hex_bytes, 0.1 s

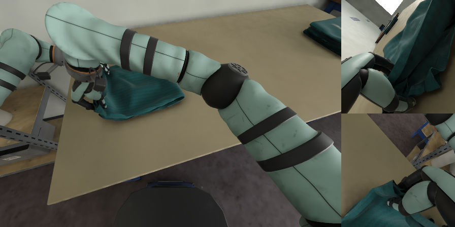R -215 301 193, 20 98 5, -94 21 -27, 2, tips 15 33 103, 18 47 105, 4 47 105. L -291 339 377, 29 95 13, -92 31 -26, 43, tips 12 -11 104, 17 -67 105, 4 -67 105. Base. Head 0 40. Camera 360, 0 87 49, 100 0 0

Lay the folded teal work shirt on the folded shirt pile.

800800800800800800FEA8008008008008008008008008007FE7F180481B7FC7FFB0A8097CC7F38008027F48007C97F4800800800800800
